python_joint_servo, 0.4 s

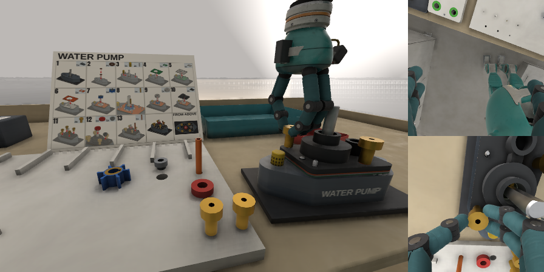R joints 72 90 -54 121 99 -89 -120, 379 -325 110, -1 0 -100, -98 18 1, 18, tips 0 -17 145, 12 17 146, -12 18 146. L joints 138 85 -83 101 -51 114 -37, 344 276 398, 0 0 -100, 0 -100 0, 126, tips 0 75 145, 12 -74 147, -12 -74 147. Torso joints 473. Base. Head -29 18. Camera 190 -44 189, 83 -45 -31, -48 -88 0
right.servo_j([1.262, 1.566, -0.946, 2.105, 1.729, -1.562, -2.094])
right.gripper.move(0.018)
right.move_thumb(0.000, -0.017, 0.145)
right.move_index(0.012, 0.017, 0.146)
right.move_middle(-0.012, 0.018, 0.146)
left.servo_j([2.406, 1.476, -1.442, 1.756, -0.889, 1.996, -0.644])
left.gripper.move(0.126)
left.move_thumb(0.000, 0.075, 0.145)
left.move_index(0.012, -0.074, 0.147)
left.move_middle(-0.012, -0.074, 0.147)
torso.move(0.473)
base.move(0.000, 0.000, 0.000)
head.move(-0.499, 0.319)

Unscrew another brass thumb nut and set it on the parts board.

right.servo_j([1.263, 1.572, -0.948, 2.109, 1.727, -1.561, -1.396])
right.gripper.move(0.020)
right.move_thumb(0.000, -0.019, 0.145)
right.move_index(0.012, 0.018, 0.146)
right.move_middle(-0.012, 0.020, 0.146)
head.move(-0.496, 0.317)
